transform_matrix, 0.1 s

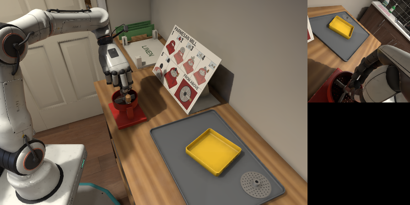R 351 366 169, -2 -1 -100, 52 -85 0, 21, tips 23 43 177, 34 85 178, 9 85 178, -14 57 86, -30 58 78. Camera 528 -448 786, -4 75 -66, 100 2 -4
matrix: 0.851 0.524 -0.019 0.351 0.524 -0.851 -0.009 0.366 -0.021 -0.002 -1.000 0.169; gripper: 0.021; thumb: 0.023 0.043 0.177; index: 0.034 0.085 0.178; middle: 0.009 0.085 0.178; ring: -0.014 0.057 0.086; little: -0.030 0.058 0.078

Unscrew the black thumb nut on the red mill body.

matrix: 0.585 0.811 -0.008 0.351 0.811 -0.585 -0.005 0.365 -0.008 -0.004 -1.000 0.169; gripper: 0.006; thumb: 0.022 0.056 0.173; index: 0.033 0.079 0.176; middle: 0.009 0.080 0.176; ring: -0.014 0.058 0.083; little: -0.030 0.059 0.075
